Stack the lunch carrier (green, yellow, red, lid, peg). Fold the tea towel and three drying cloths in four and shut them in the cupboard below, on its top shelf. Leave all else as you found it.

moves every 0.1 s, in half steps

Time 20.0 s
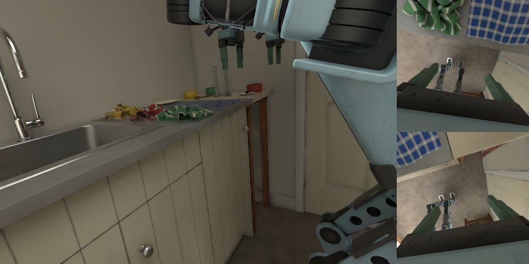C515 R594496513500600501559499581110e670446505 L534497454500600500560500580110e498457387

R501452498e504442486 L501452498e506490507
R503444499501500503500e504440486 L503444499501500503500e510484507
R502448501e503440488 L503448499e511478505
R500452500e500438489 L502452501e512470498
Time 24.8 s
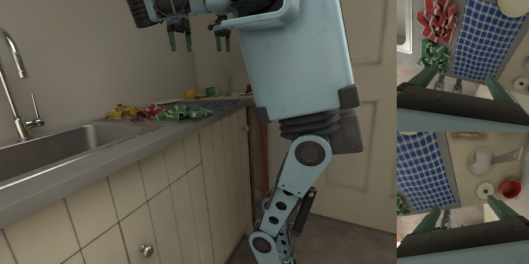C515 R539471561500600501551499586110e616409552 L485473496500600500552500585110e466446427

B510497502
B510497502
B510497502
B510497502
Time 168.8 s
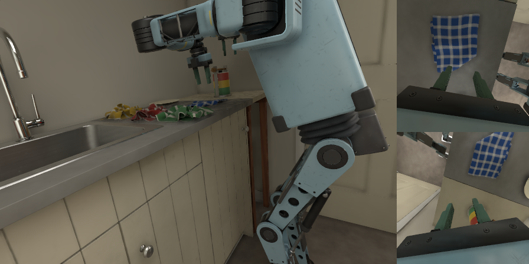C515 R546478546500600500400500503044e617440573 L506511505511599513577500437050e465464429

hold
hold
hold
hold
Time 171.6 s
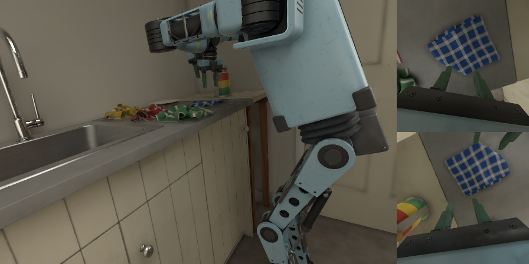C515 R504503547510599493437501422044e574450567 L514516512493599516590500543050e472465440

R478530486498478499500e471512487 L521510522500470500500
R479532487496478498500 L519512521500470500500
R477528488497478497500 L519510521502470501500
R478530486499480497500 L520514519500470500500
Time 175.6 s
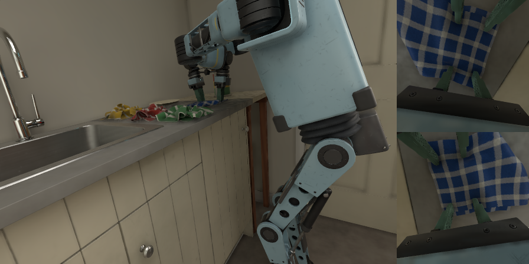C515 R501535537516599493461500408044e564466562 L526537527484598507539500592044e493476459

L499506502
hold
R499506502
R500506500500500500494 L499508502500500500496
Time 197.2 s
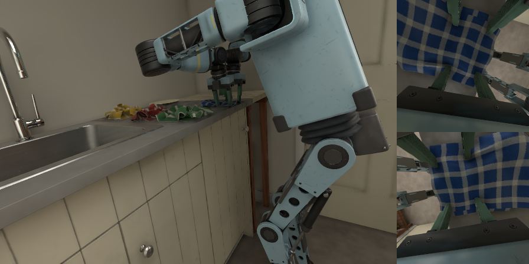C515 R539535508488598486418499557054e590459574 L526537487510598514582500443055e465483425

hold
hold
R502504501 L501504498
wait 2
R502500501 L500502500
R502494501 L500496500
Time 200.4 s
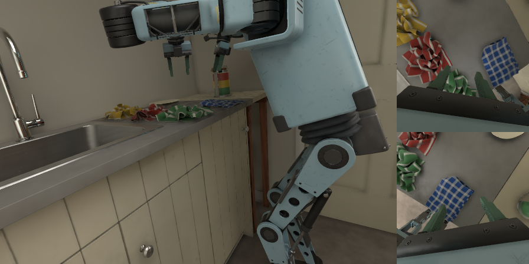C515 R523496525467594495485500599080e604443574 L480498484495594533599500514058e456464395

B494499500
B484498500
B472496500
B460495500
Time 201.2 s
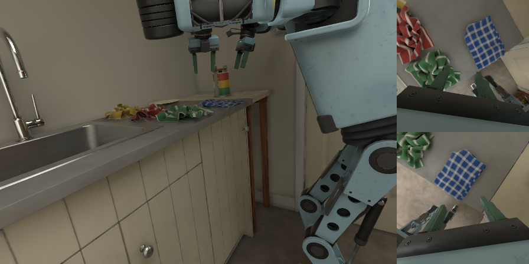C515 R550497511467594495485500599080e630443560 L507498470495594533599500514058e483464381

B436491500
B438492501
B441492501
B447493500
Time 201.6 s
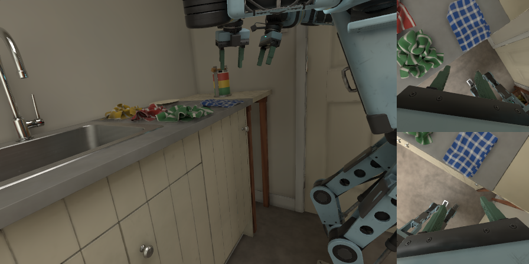C515 R578496497467594495485500599080e655443547 L535498455495594534599500515058e507464368

B454494500
B464495500
B475496500
B487498500
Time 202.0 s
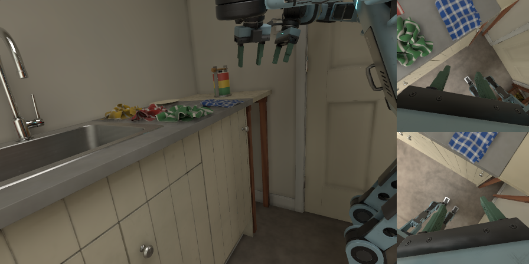C515 R591496490467594495485500599080e670443540 L548497449495594534599500515058e522464361

hold
hold
hold
hold
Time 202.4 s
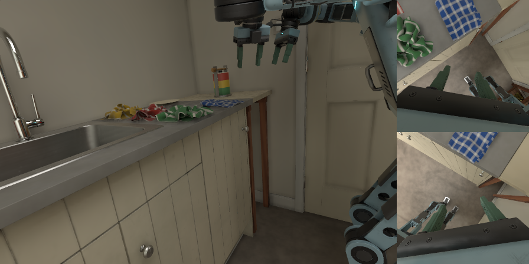C515 R590497491467594495485500599080e670443539 L547498449495594533599500515058e523464361

hold
hold
hold
hold
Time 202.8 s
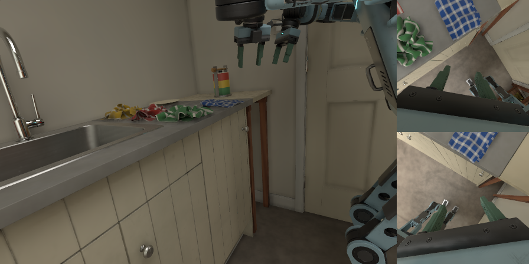C515 R590496490467594495485500599080e670443539 L548498449495594533599500515058e523464360

L501506503502498501500
L503514508504496502500
L505530519506492502500
L507546529510488502497
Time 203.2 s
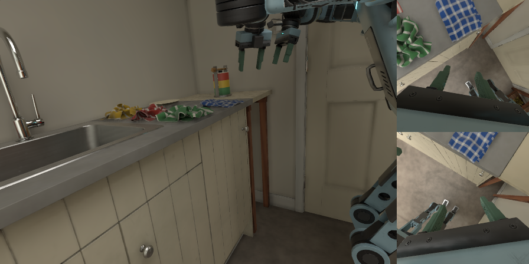C515 R591496490467594495485500599080e670443539 L548502452492593536598501519058e523466362

L509560534512484503500
L510564537516482504500
L511568540515482506500
L511566540515482506497
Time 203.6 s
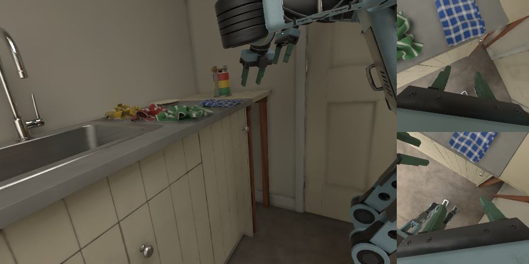C515 R591496490467594495485500599080e670443539 L551517460484588544595501532052e525475367

L511566540516482504500
L510566537514482504500e514546528
L510566539513482505500e517544531
L510564543513484505500e522548535
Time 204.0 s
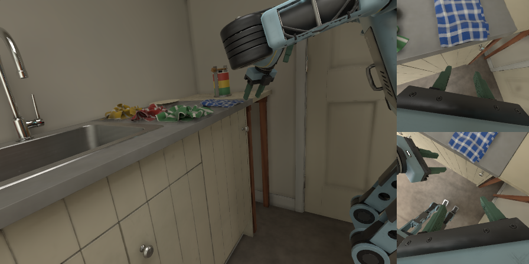C515 R591496490467594495485500599080e670443539 L553531469474583550589501545052e528485373

L514562549513486505500e528548542
L511558555510486507497
L511556561510486507500
L510556563510486507500
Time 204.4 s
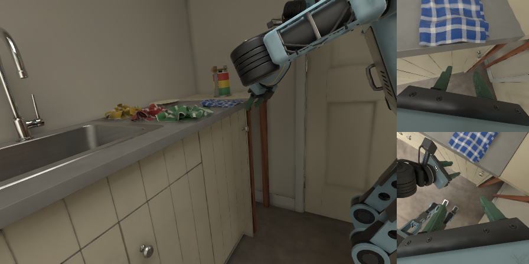C515 R591496490467594495485500599080e670443539 L556544482465577553584500554049e535496384

L513556562508486506500
L512556564508488506500e547534557
L512556564509488508500e552530557
L510556563509486508500
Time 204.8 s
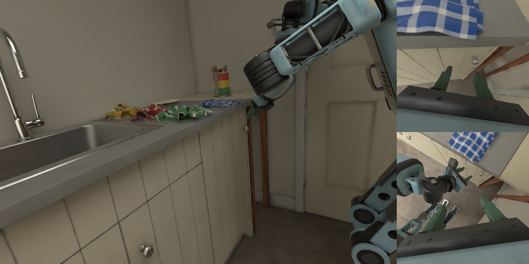C515 R591496490467594495485500599080e670443539 L558556496456571554578501562049e545504396

L510554563508486506500
L511554561508488506500
L511550557508490506500
L509544550507490505500
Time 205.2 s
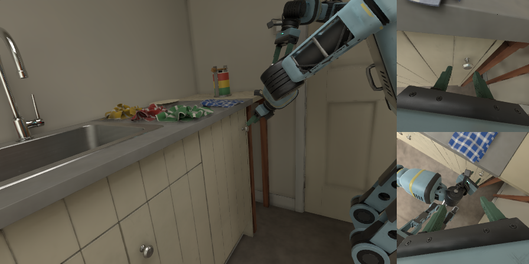C515 R591496490467594495485500599080e670443539 L561568509448566554572500569049e561510408

L506530533505492504500
L503516519
L499508506
hold
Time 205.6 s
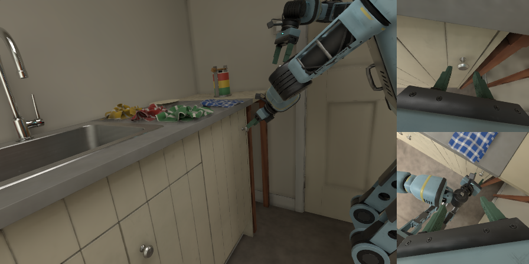C515 R591496490467594495485500599080e670443539 L561571512446565554570500571049e569512413

hold
hold
R500502500e497508501 L500502500
R498516499498500499500e487564514 L503518499e496512505
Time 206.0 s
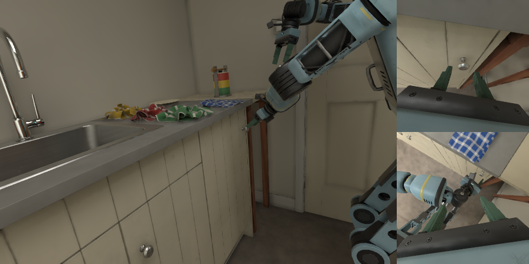C515 R590497490467594495485500599080e670444539 L561572512446565554570500571049e568512413

R498534499499500497500e473624523 L505538498499498497500e490532504
R501542503e467646521 L503544499e484548502
R500528500e469630511 L497526503e482542501
R501510498501500503500e471600503 L494504504503502503500e487522501
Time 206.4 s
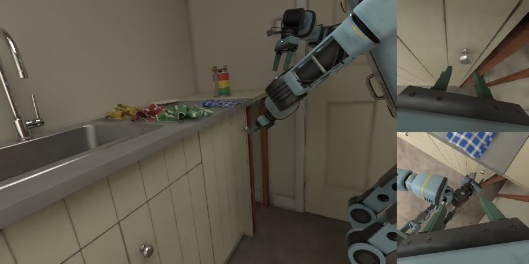C515 R591504490468595494485501599080e664471543 L562580512446565553570500571049e566520413

R499498497e481560498 L495494502e493504501
Re493520497 Le499498502
L500502500
R500502500
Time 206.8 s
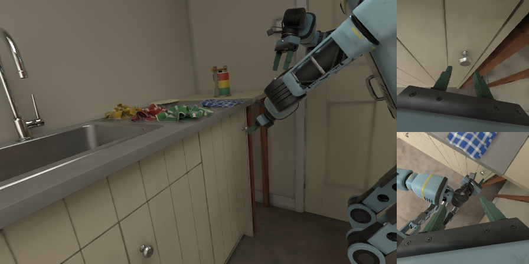C515 R591504490467594495485500599080e661479543 L561579512446564554570500571049e565521413

hold
L499502502
L496502505
L492500508
L492500508500498500497
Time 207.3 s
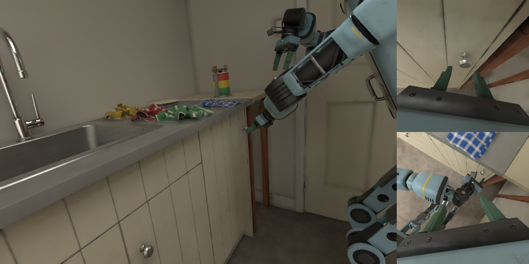C515 R591504490467594495485500599080e661479543 L560579513446564554570500571049e565520414

L492500508
L492500508
L492500508
L492502508
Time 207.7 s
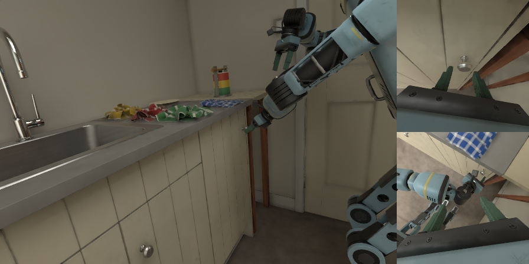C515 R591504490467594495485500599080e661479543 L558579515445564553570500572046e567520415

L492502508
L491500507
L492500508
L492500509
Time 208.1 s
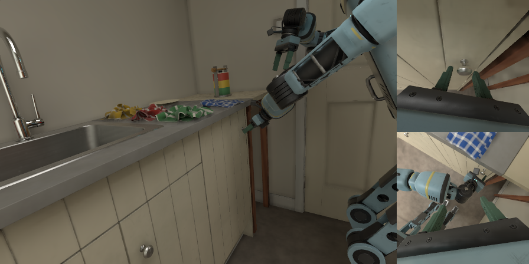C515 R591504490467594495485500599080e661479543 L556579517445564553570500572046e568519416

L492500509
L492500508
L492500508
L492500508499500502500
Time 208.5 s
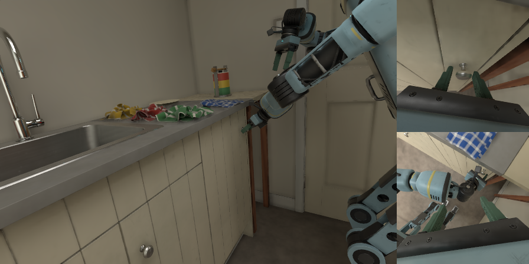C515 R591504490467594495485500599080e661479543 L555579519445564553570500572046e569518418

hold
hold
hold
L498500499500500500477
hold
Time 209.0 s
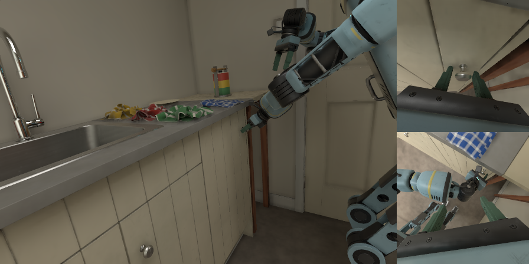C515 R591504490467594495485500599080e661479543 L554579519445564553570501572046e570518418

L500500500
hold
L499500497500500500490
L499500497500500500490
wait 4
L500500496
L502500494
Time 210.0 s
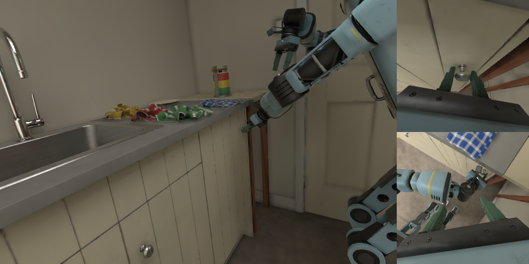C515 R591504490467594495485501599080e661479543 L555579519445564554570500571036e570518418

L508500491500502500500
L513500486500504500500
L518502484500506500500
L519502480500508500500
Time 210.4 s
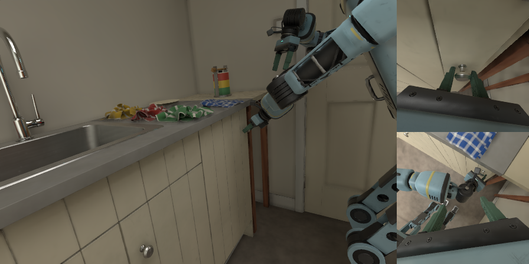C515 R590504491467594494485501599080e661479543 L557579518446564555572500570036e568519416

L525502476498508499500
L529502473498510499500
L531502468498512499500
L535502465498514499500
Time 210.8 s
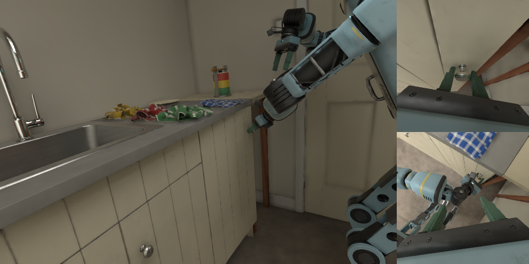C515 R591504490467594494485501599080e661479543 L562579513451564559577500564036e563522411

L536502461500514500500
L539502456500516500500
L540502452498518499500
L538502451498518499500
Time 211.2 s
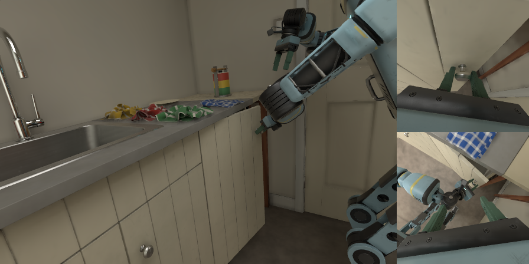C515 R591504490467594494485501599080e661479543 L571579504459564565584500554036e557525403

R500500500 L536502450500518500500
L535502448500518500500
L534504447500518500500
L532504446498518499500
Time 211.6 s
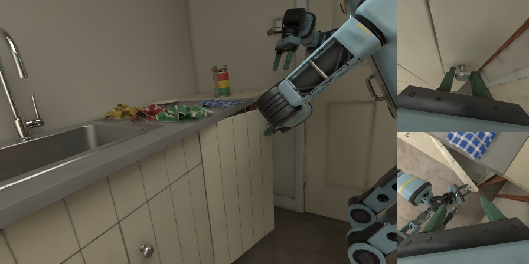C515 R591504490467594495485501599080e662479543 L579579494467564569590500544036e552527393

L530504445497518501500
L526504444500518500500
L525504441500518500500
L523504440497518501500
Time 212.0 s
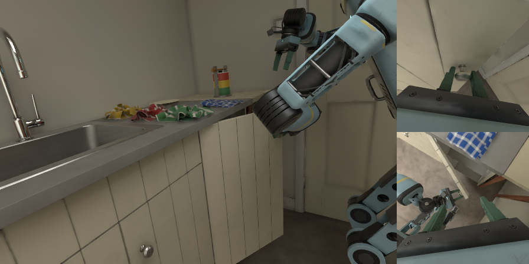C515 R591504490467594495485501599080e662479543 L586579480478564574596500529036e547528383

L519504445497516501500
L514504456499514502500
L508504471500508500500
L501504487499504502500
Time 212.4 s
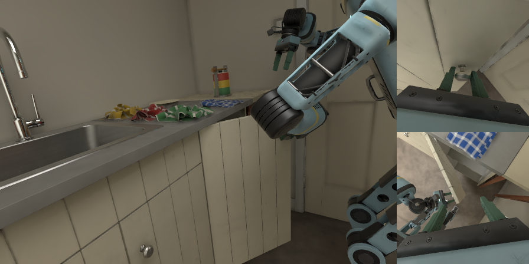C515 R591504490467594495485500599080e662479543 L590579471485564575598500519036e544528376

L499504497
hold
hold
L499506493499502502500
L504506476499508502500
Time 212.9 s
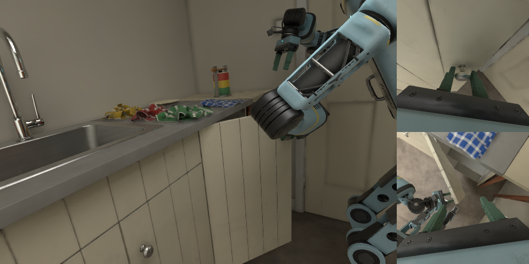C515 R591504490467594495485500599080e661479543 L590579470486564576598500519036e544528375

L507508457497514501500
L511508444496518500500
L510508435495520502500
L509506428496520500500
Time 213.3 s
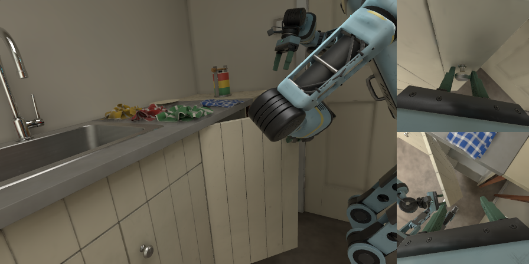C515 R591504490467594495485500599080e662479543 L594579459495565576600500507036e540526366

L506506424496522500500
L503504421497522501500
L500504419498522499500
L497504420498522499500
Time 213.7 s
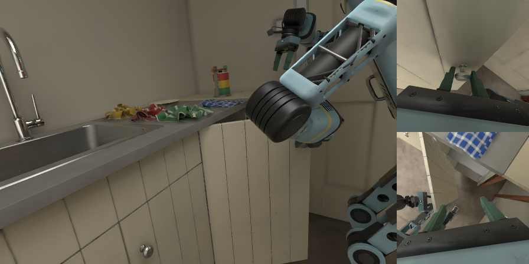C515 R591504490467594495485501599080e662479543 L596578442508565575599500489036e536521351

L493502421498522499500
L490502422497520501500
L485500422497520501500
L483500423500522500500
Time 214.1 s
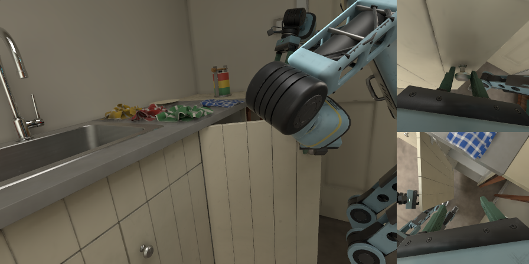C515 R591504490467594495485501599080e662479543 L595578424521566572596500472036e533511334

L480498424500522500500
L476498424500520500500
L472498427500520500500
L470496428500520500500
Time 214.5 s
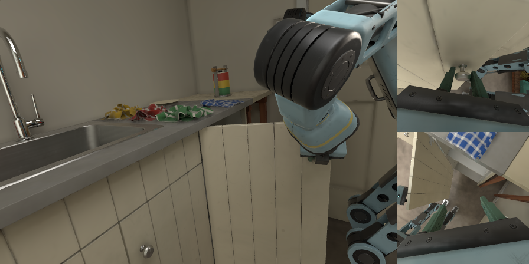C515 R591504490467594495485500599080e661479543 L591578407534566567590499456036e534498319

L468496432500520500500
L470496444500518500500
L479494467500510500500
hold
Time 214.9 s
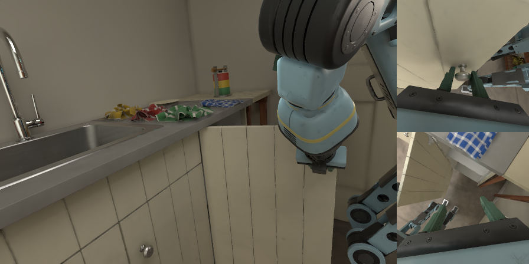C515 R591504490467594495485500599080e661479543 L586578394542566562583499444036e534487314

hold
L491496496504502500500
L488498486507506499500
L486496483507506499500e516494472
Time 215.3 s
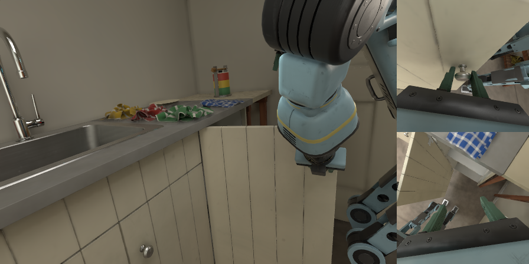C515 R591504490467594495485500599080e661479543 L585578393545564562582498443036e535486312

L487496484504506502500e520496467
L486498483501506503500e521498470
L486498483501506503500
L483498480501508503500
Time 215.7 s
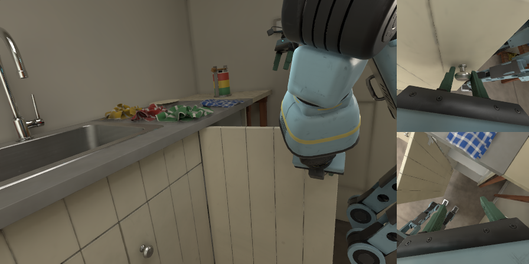C515 R591504490467594495485500599080e661479543 L583578388548564560579499439036e538485307

L477498473503510503500e524494469
L475498467504512502500e529494462
L476498470502512501500e526498470
L482498481501508503500
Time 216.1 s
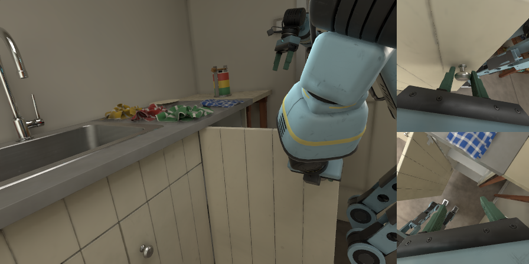C515 R591504490467594495485500599080e661479543 L579578381553564556574499432036e543484301

L490498493
hold
L497498503
hold
L496498500
